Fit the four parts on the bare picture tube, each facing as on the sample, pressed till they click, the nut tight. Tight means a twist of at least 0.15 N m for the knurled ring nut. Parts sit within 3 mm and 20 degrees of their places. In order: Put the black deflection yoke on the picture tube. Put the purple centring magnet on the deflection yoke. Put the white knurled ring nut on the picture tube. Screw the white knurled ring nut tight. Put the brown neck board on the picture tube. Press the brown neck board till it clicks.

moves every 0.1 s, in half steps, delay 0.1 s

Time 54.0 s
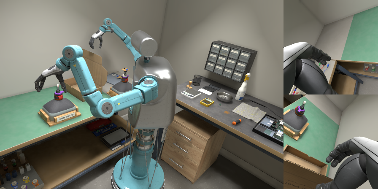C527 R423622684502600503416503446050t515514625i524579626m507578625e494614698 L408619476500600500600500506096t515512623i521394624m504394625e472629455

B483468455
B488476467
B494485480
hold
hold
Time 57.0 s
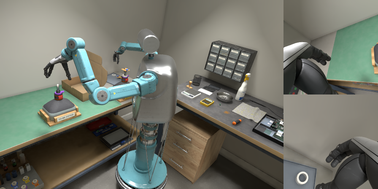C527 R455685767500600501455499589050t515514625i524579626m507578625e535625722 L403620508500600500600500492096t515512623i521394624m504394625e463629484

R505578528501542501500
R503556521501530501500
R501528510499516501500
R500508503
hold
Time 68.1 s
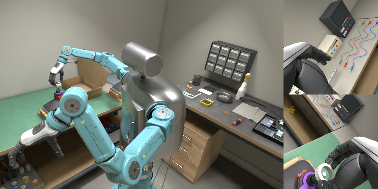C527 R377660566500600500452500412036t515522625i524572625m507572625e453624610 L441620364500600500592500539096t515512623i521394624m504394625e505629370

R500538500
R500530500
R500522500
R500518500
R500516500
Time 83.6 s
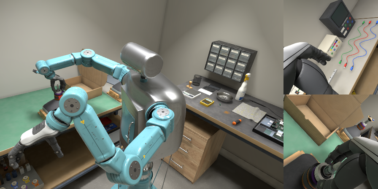C527 R378673565500600500570500571035t516522625i524573625m507572625e425613573 L441620364500600500592500539096t515512623i521394624m504394625e505629369

R500500500500556500500t499500500i500501500m500501500
R500500500500540500500t499499500m500502500e493496471
R501502499500536500500t499499500i500502500m500502500e490484466
R499500501500526500500t500498500i500503500m500503500e496482469
Rt501497500i500504500m500503500
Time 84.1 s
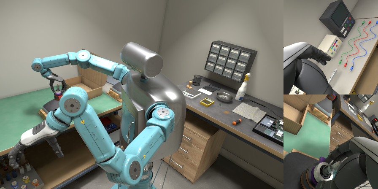C527 R378673565500600500592500538041t515519625i524575626m507574625e422611564 L441620364500600500592500539096t515512623i521394624m504394625e505629369

R499498501500502500500i500502500
R500500500
Rt500499500
R501500499500474500500e505494517
R503500500500440500500
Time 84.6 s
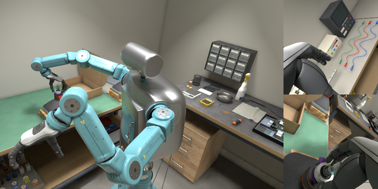C527 R378673565501600500590499544045t516517625i524577626m507576625e423611565 L441620364500600500592500539096t515512623i521394624m504394625e505629369

R501500501500412500500
R501500501500394500500e526470555
R501500501499384501500e532482573
R500500500499380501500e542496587
R501500499499380501500e546516591
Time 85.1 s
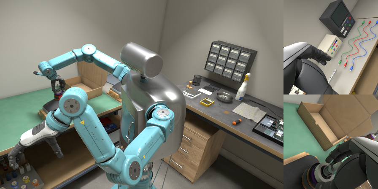C527 R378672565500600500514500599045t516517625i524577626m507576625e430605581 L441619364500600500592500538096t515512623i521394624m504394625e505629370

R503502500500382500500e554536597
R500500500500382500500e563552597
R500500503500380500500
R500500503500380500500
R499500501499382501500
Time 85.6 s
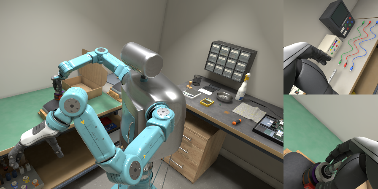C527 R378673565500600500424500565045t516517625i524577626m507576625e444614601 L441620364500600500592500538096t515512623i521394624m504394625e505629369

R500502503499388501500
R500500503500394500500
R499500501500400500500
R497502500499406501500
R499502501499410501500t499502500i500499500m500499500
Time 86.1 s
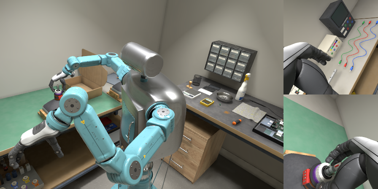C527 R378673566500600500407500464045t516517625i524577626m507577625e461624614 L441620364500600500592500539096t515512623i521394624m504394625e505629369

R499500501500412500500t499506500i500494500m500495500
R497498500500414500500
R499500499500458500500t500506500i500494500m500495500
R501502499500526500500t500501500i499498500m500499500
R504500499500570500500t501507498i499497499m500498499
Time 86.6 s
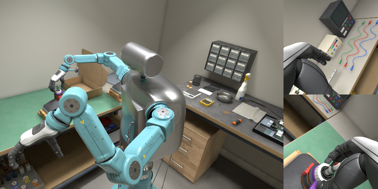C527 R377673566500600500434500425037t515520625i524572626m506572626e457622612 L441620364500600500592500539096t515512623i521394624m504394625e505629369

R503500500500586500500t502512497i499495498m500496498
R503502500500590500500t502515497i499493499m500493498
R501500499500594500500t502513497i499492499
R501500499500598500500
R501500499500604500500m500492498e449472468 Le501500499
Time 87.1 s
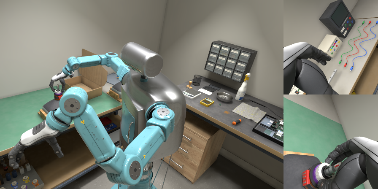C527 R378673566500600499400500506035t515523624i524573626m506573625e458623613 L441620364500600500592500539096t515512623i521394624m504394625e505629369

R501500499501612499500
R501500499501618499500
R501500499501620499500e418454420
R501500499501620499500
R501500499501620499500
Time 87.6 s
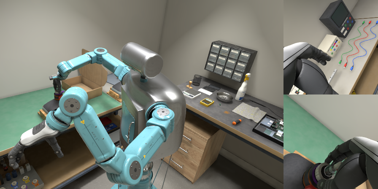C527 R378673565499600499457501590035t516523624i524573626m507572625e438613596 L441620364500600500592500539096t515512623i521394624m504394625e505629369

R501500499501620499500t499513497m500494498e440490414
R501500499501620499500 Le493504504
R501500499501620499500e459504423
R501500499501620499500e465508426
R501500499500600500500t499507499i499496499m500497499e475504441
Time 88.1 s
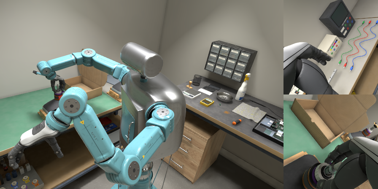C527 R377673565500600501563499578035t516522624i524572626m507572625e425613574 L440620364500600500592500539096t515512623i521394624m504394625e505629370

R501500499500568500500t500501500i500501500m500500501
R501500499500546500500t500499500m500501500e493498471
R501502499500538500500t500499500i500502500m500502500e490490468
R499500501500524500500t500499500i500502500m500503500e497484473
R499498501499482501500t500498500i500503500m500504500
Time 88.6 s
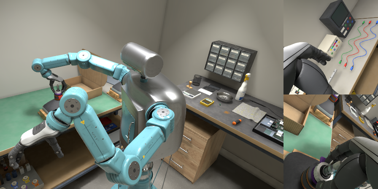C527 R378673565501600501590499543039t516520624i525574626m507573625e423613566 L441620364500600500592500539096t515512623i521394624m504394625e505629370

R500498503499438501500t500498500i500503500
R501500501500408500500
R501500501500396500500e529476561
R501500501500392500500t499499500i499500500
R500500500499390501500e538500579
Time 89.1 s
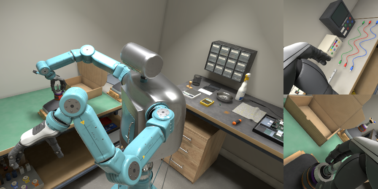C527 R378673565500600500542499591044t516518624i525577626m507577625e427605573 L441620364500600500592500539096t515512623i521394624m504394625e504630370

R501500499499390501500e543520588
R503500500499390501500e549532588
R501502501500390500500e556548590
R499500501500390500500
R498498504499392501500
